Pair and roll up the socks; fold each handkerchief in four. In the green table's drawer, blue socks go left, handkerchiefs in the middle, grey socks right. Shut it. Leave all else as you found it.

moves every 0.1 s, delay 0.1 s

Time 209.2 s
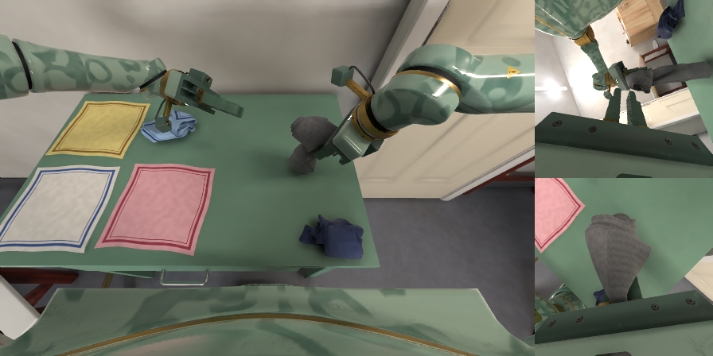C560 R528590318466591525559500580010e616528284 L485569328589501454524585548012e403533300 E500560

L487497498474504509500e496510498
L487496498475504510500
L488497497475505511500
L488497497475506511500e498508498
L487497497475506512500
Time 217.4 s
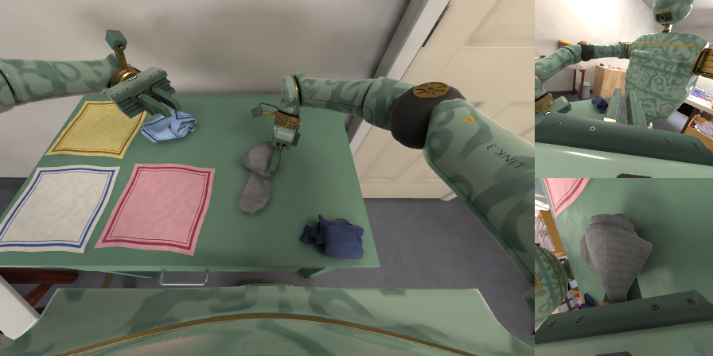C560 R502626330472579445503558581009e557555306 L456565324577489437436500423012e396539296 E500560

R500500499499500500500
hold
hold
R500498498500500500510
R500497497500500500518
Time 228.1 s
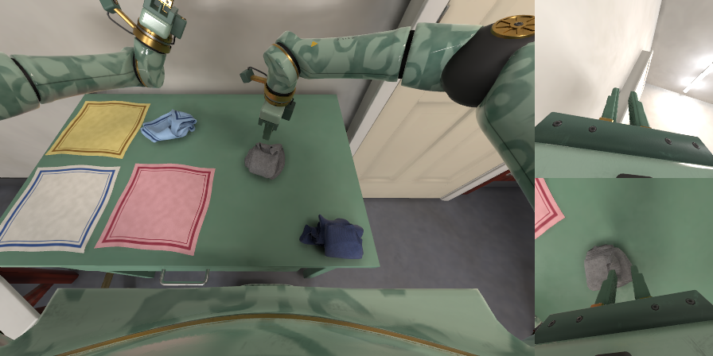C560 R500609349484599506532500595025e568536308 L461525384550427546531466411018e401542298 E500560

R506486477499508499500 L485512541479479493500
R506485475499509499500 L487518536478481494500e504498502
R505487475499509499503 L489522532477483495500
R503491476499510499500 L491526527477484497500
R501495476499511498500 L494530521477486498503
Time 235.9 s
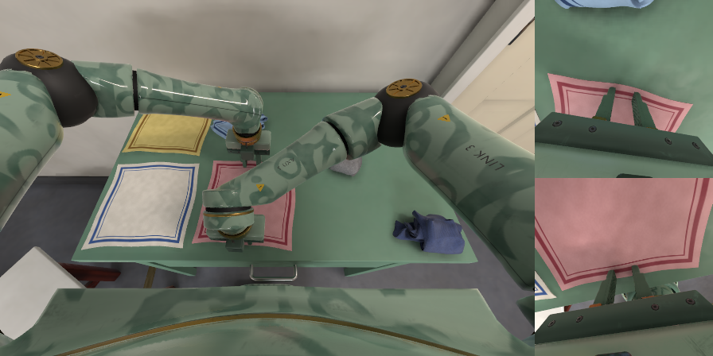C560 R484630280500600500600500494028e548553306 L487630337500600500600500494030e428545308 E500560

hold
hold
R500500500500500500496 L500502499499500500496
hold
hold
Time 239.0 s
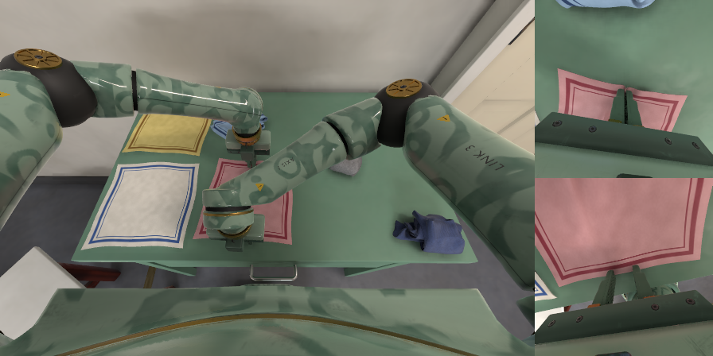C560 R484631280500600500600500494031e548553306 L487630337500600501600500494002e428545308 E500560

hold
hold
R500502500500500500493
hold
hold
hold
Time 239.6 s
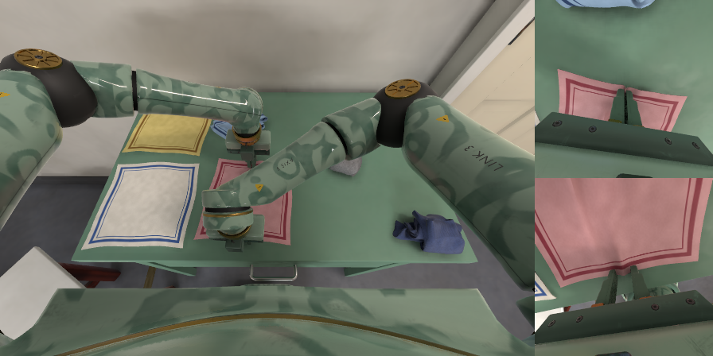C560 R483631280500600500600500494024e548553306 L487630337500600501600500494002e428545308 E500560

R500502500500500500497
hold
hold
hold
R501502499500500500494
hold
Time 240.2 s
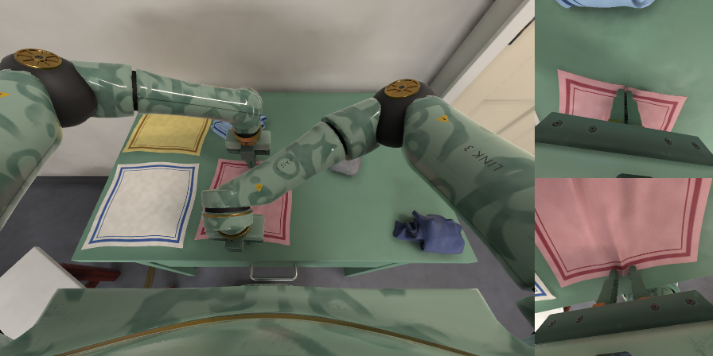C560 R483631280500600500600500494016e548553306 L487630337500600501600500494002e428545308 E500560

hold
R500502500
R500502500499500500496
hold
hold
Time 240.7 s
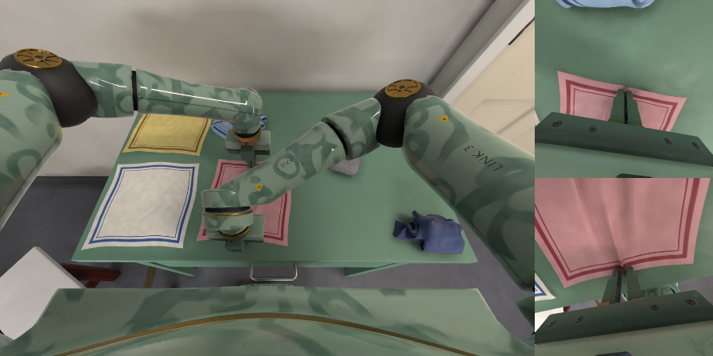C560 R483631280500600500600500494012e548553306 L487630337500600501600500494002e428545308 E500560

hold
R501502500500500500494
R501502500500500500494
hold
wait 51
R500494500 L500494499
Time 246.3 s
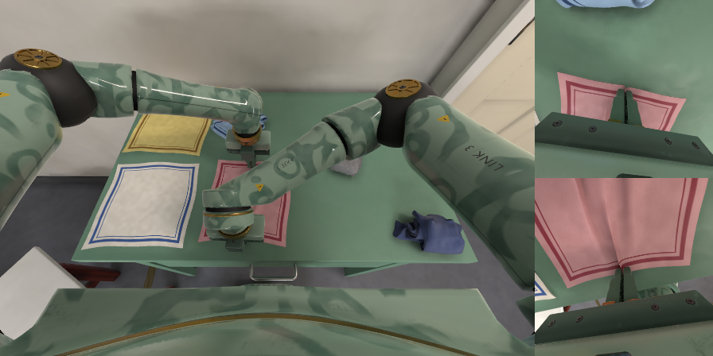C560 R484631280500600500600500494003e548553306 L487630337500600501600500494002e428545308 E500560

R500485500 L500485500
R500475500 L500474500
R502468500 L500467499
R505465499500500499500 L504464499499500499500
R508464499500500497500 L508463500499500498500e500478500
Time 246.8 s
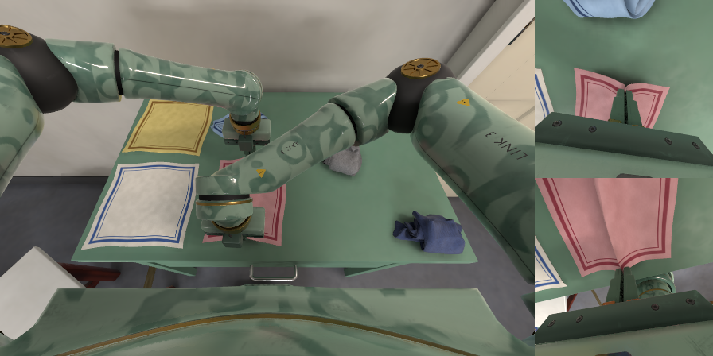C560 R484617280500600500600500494003e550545307 L488616336501600500600499494002e426536308 E500560

R514465499500500497500 L513464499499500497500e503478500
R519467498500500497500 L518466498500500497500
R522474497500499496500 L521474497500499497500
R525480497500499495500 L523480497500499496500
R528486495499499494500 L527486496499499495500
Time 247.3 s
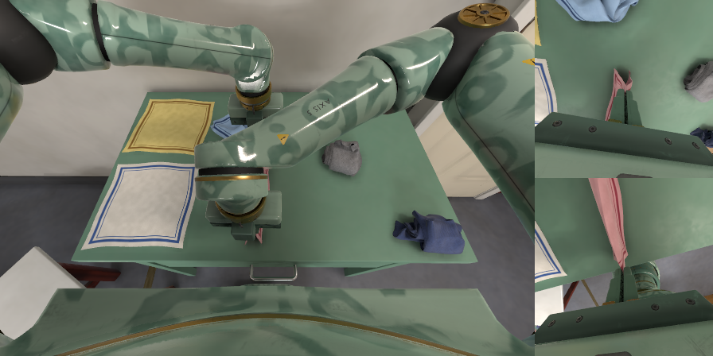C560 R495601279506600500600494495003e556532308 L497600335507600500600493495002e429528308 E500560

R532489493499499494500 L531488494499499494500
R537490492500499494500 L535489492500499493500
R539492492500499493500 L536491491500499494500e520499501
R540494492500499493500 L537494492500499494500e521499500
R540496493499499493500 L537496494500499493500
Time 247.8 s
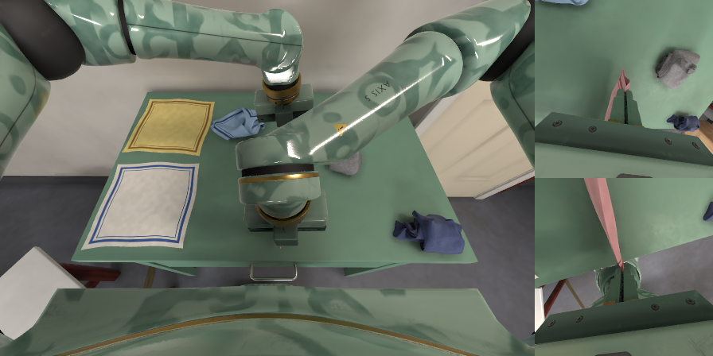C560 R514597275517598500598483497003e568526308 L516596332517599499598483497002e440527308 E500560

R538499495499499492500 L536498495500499492500
R537501496500499491500 L535501496500499491500
R538503497500499490500 L536502497500499490500
R537504498500499490500 L534504498500499490500
R530504498500499492500 L528504499501499492500
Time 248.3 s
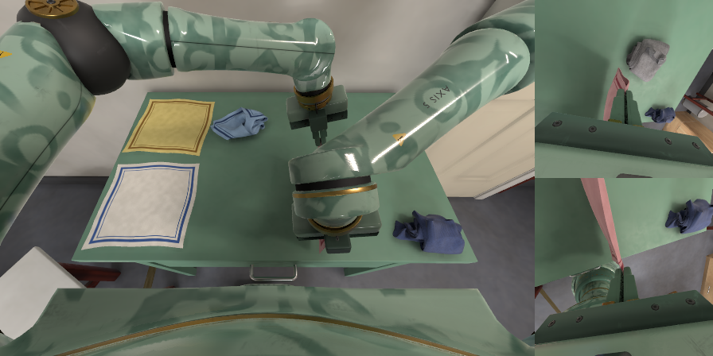C560 R532597274531595500595469499003e576523306 L533596330531595499595469499002e448532308 E500560

R521504499500500494500 L520504500501499494500
R510502500 L511502500
L503500500500500498500e501499500
R500500500 L500500500
hold
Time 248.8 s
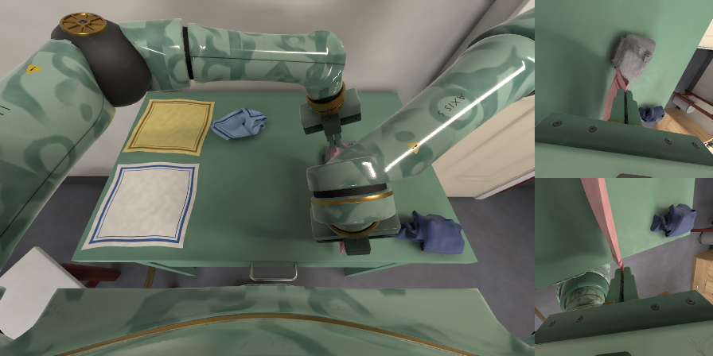C560 R540599274537593500593463499003e580522305 L541598330537593500593463499002e452536308 E500560

hold
hold
hold
hold
hold
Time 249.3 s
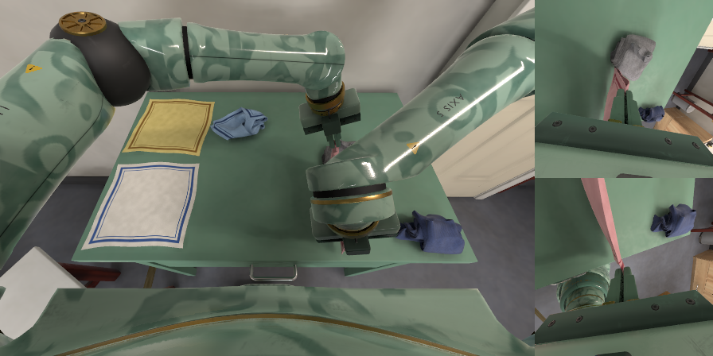C560 R540599274537593500593463499003e580522305 L541598330538593500593462499002e452536308 E500560

hold
hold
hold
hold
hold
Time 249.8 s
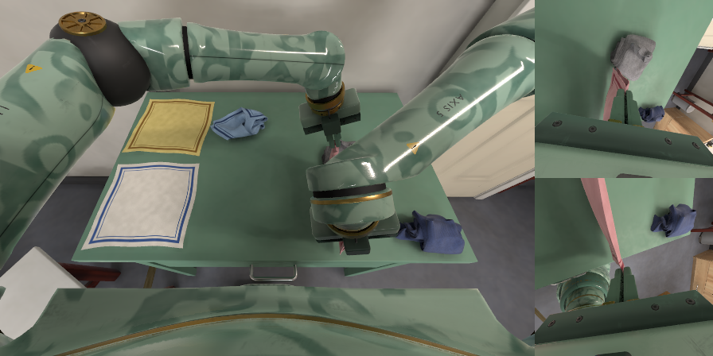C560 R540599274537593500593463499003e580522305 L541598330538593500593462499002e452536308 E500560

hold
hold
hold
hold
hold
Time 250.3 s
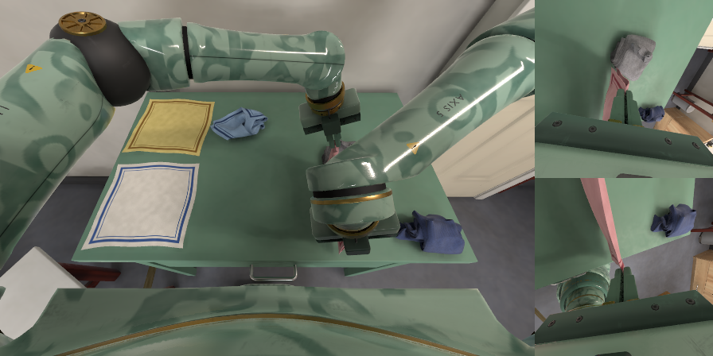C560 R540599274537593500593463499003e580522305 L541598330538593500593462499002e452536308 E500560

hold
hold
hold
R497503499 L497503499
R494506499 L493507499
R489510499 L488510499
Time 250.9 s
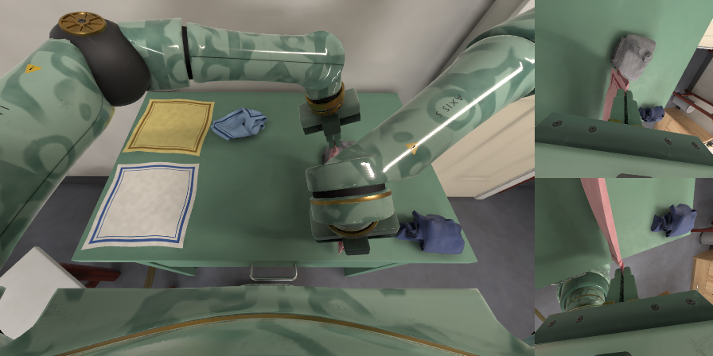C560 R539600274537593500593463499003e578524305 L540599330538593500593462499002e451536308 E500560

R485512499500500499500 L485512500500500499500
R483513500500500498500 L483513500500500498500
R483511500500500497500 L483512500500500497500
R487508500 L483510499500500497500
R494504500 L484509499500500497500
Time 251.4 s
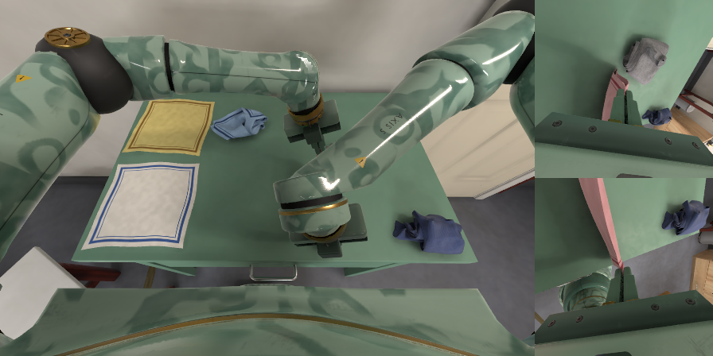C560 R531606273541591499591459499003e567529308 L532605330540591500591459499002e441541308 E500560

R499501499 L490506499
hold
hold
hold
hold
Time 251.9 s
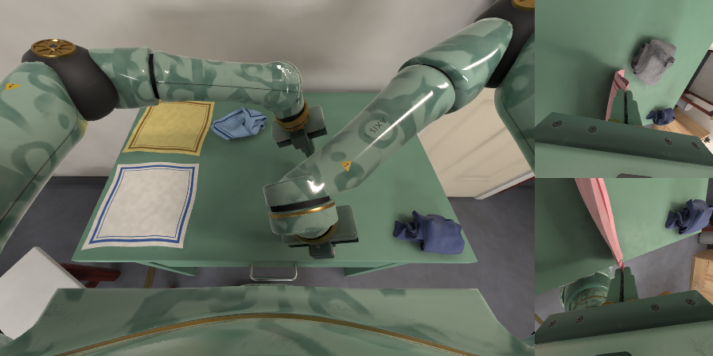C560 R531607273540592500592460499003e566529308 L528608330542591500591458499002e437542308 E500560

hold
hold
R499500500
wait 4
Re502506500
Re504514500
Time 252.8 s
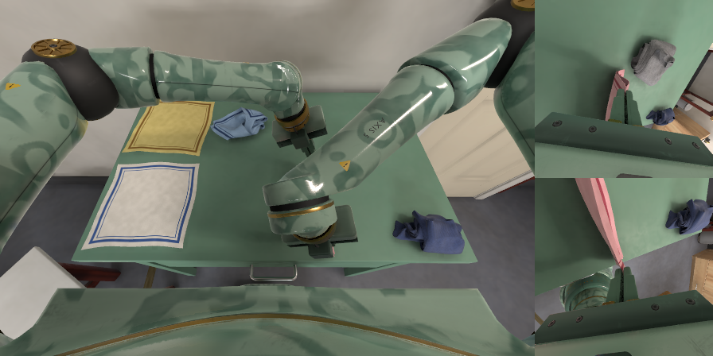C560 R530607274540592500592460499003e567530308 L528607330542591500591458499002e438542308 E500560

R499500499e504516500 L499500500
R495499499e499513500 L495499500
R490499500500499500512e492509500 L490498499500500500512
R484498500 L484498499
R481495500500500502507 L480495501500500502505
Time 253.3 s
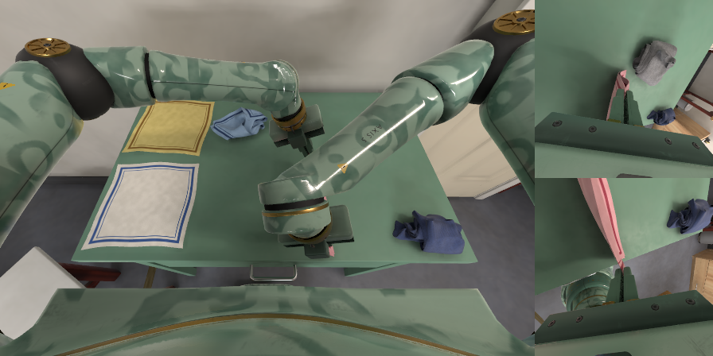C560 R527606273540591500591460500015e565536308 L525607330542591500591458499014e433542308 E500560

R479488501500500508500 L479488501500500508500e496478501
R478481501501500514504 L478481501500500514504e504468501
R478476501501501516500 L478476501500501516500
R474475502500501516504 L475475502500501516503
R470477504500500515500 L470476504500501516500
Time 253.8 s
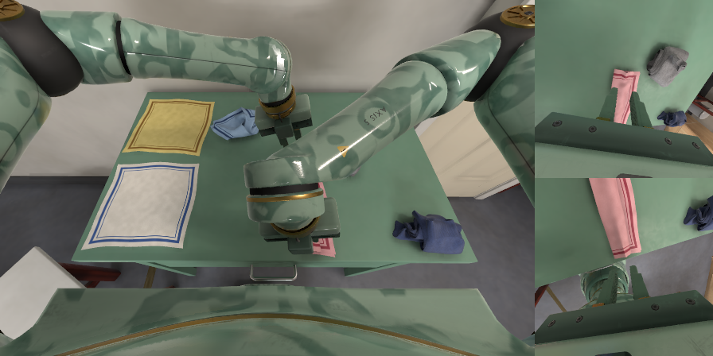C560 R515597274521598500598479499027e567534308 L513598331524597500597476499026e433528308 E500560

R467478505500500515503 L467477504500501516504
R463478505500501515500 L464478505500501516500
R463481505500501514500 L465480505500501515500
R468485504500501512500 L469484505500500513500
R477489503500501508500 L478489503500500509500e501484496
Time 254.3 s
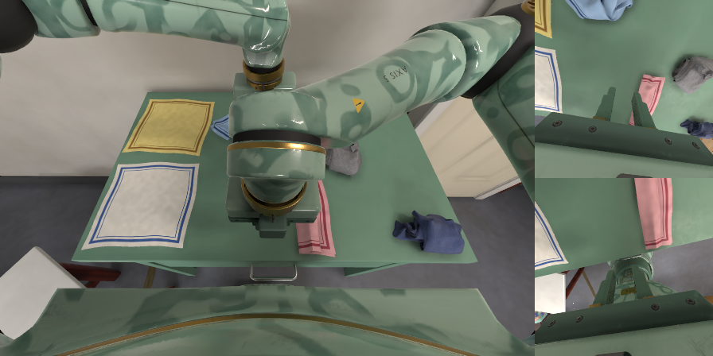C560 R497586277495600500600505498030e565534308 L496587334498600501600502498030e431516306 E500560

R489495501500500504500 L490494501
R497498500 L497498500500501502500
R500500500
hold
R502502500500500500505 L503501499499499500504
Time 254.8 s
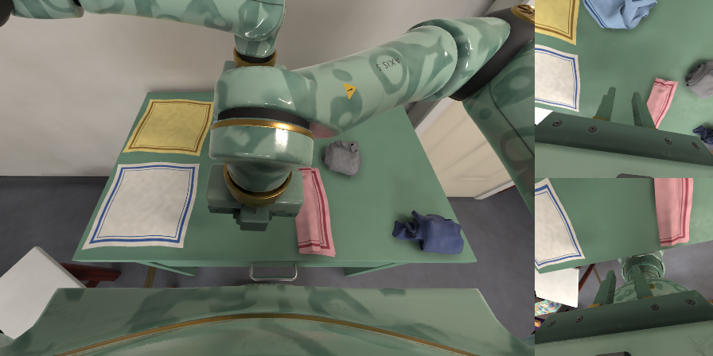C560 R492584278490599500599510498030e564534308 L491585334492600501600508497030e432514305 E500560

R510507500499500499500 L510506497499499499500
R520515502497500498506 L520513496499500498506
R529523503496499496500 L530520494499500498500
R534528503495499495506 L536525492499499497505
R534530502494499496500 L535528492499499496500
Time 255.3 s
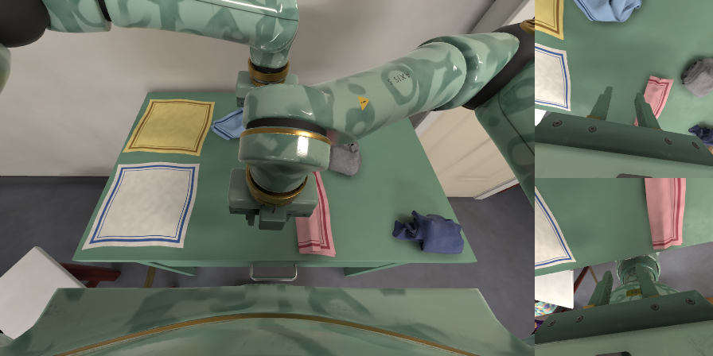C560 R502592279494600495600506498047e575540307 L501592332494600498600506498045e441521307 E500560

R532530502494499496504 L532529492498499496504
R530531500495499496500 L530530491498499497500
R528531499497500497500 L528530490499499498500e525522499
R527532499 L526532489499500498500e524520497
R525533499500500500504 L524533489499500499504e525525496
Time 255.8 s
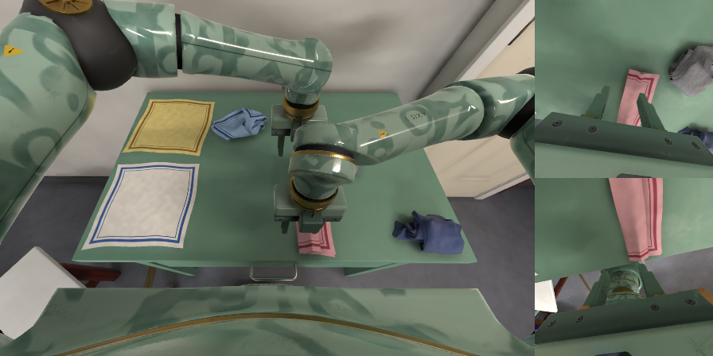C560 R517608280499599487600500499051e588547302 L516607328498600495600501499049e452531307 E500560

R521531499 L520532491499500500500e522525494
R516528499 L514530492e517523494
R508523499 L507525495500500499500e509518496
R502520499 L502521498e504514497
R500517500 L500517500
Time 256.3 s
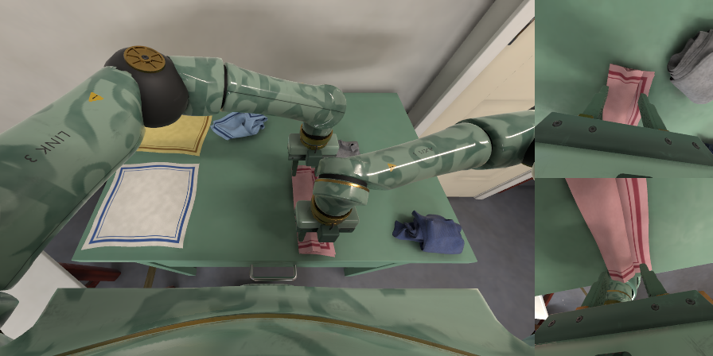C560 R527624280500599486600500499055e598554296 L526623324499600493600501499053e462543305 E500560

R500514500 L500514500500500500500
R500509500 L500510499
R499505499 L499505500
hold
hold
